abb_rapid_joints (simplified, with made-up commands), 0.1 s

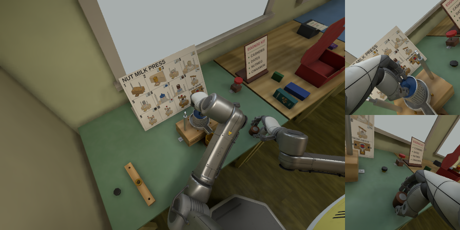R joints -6 28 -51 116 -35 -81 101, 437 -195 33, 28 10 -95, 76 -63 16, 42, tips 14 21 134, 26 80 135, 7 79 136, -11 43 71. L joints 25 13 -44 111 -3 -87 46, 595 31 166, 11 -2 -99, -98 14 -11, 22, tips 15 -29 134, 26 -67 135, 6 -68 135, -11 -46 63. Torso joints 888. Base. Camera 238 307 789, 53 -20 -83, -46 -89 -7
T_ROB_R: MoveAbsJ [-5.9,27.6,-51.1,116.3,-35.3,-81.1,101.0], v10, fine, tool0;
T_ROB_R: g_MoveTo 42.3;
T_ROB_R: Set_thumb [13.6,20.7,134.3];
T_ROB_R: Set_index [25.6,79.9,135.5];
T_ROB_R: Set_middle [6.9,78.5,135.7];
T_ROB_R: Set_ring [-10.8,43.3,71.1];
T_ROB_L: MoveAbsJ [25.1,12.7,-43.7,111.1,-3.2,-86.6,45.5], v10, fine, tool0;
T_ROB_L: g_MoveTo 22.4;
T_ROB_L: Set_thumb [15.0,-29.0,134.1];
T_ROB_L: Set_index [26.0,-67.2,135.4];
T_ROB_L: Set_middle [6.5,-68.1,135.3];
T_ROB_L: Set_ring [-10.7,-45.5,62.6];
Set_torso [888.4];
Set_base [0.0,0.0,0.0];

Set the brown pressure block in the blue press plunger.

T_ROB_R: MoveAbsJ [-5.9,27.6,-51.1,116.3,-35.3,-81.0,101.0], v10, fine, tool0;
T_ROB_R: g_MoveTo 34.0;
T_ROB_R: Set_thumb [14.6,24.7,134.3];
T_ROB_R: Set_index [25.6,74.9,135.5];
T_ROB_R: Set_middle [6.9,72.5,135.7];
T_ROB_R: Set_ring [-10.8,43.3,71.2];
T_ROB_L: MoveAbsJ [26.5,12.4,-42.8,112.8,-2.2,-89.5,44.8], v150, fine, tool0;
T_ROB_L: g_MoveTo 28.1;
T_ROB_L: Set_thumb [15.0,-28.0,134.1];
T_ROB_L: Set_index [26.0,-72.6,135.4];
T_ROB_L: Set_middle [6.4,-72.8,135.3];
T_ROB_L: Set_ring [-10.7,-44.5,68.6];
Set_base [-0.1,0.1,0.0];
